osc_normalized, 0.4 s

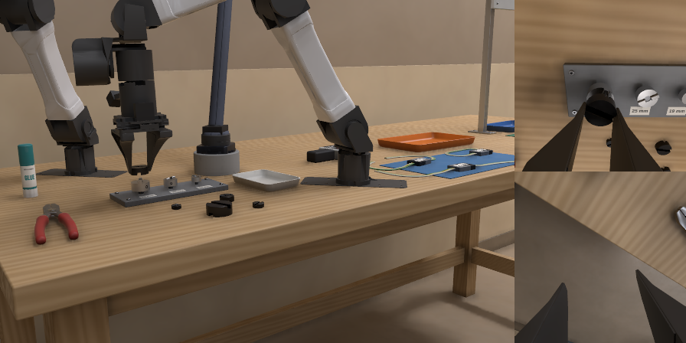R 400 -296 127, -1 1 -100, -6 100 1, 75. L 250 -55 60, 0 2 -100, -62 78 2, 31. Camera 1044 369 221, -95 -25 -20, -25 97 -2

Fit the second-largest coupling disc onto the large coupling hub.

[0.000, 0.000, 0.000, 0.000, 0.000, 0.000, -1.00, 0.009, -0.012, -0.004, -0.014, -0.009, 0.014, 0.44]
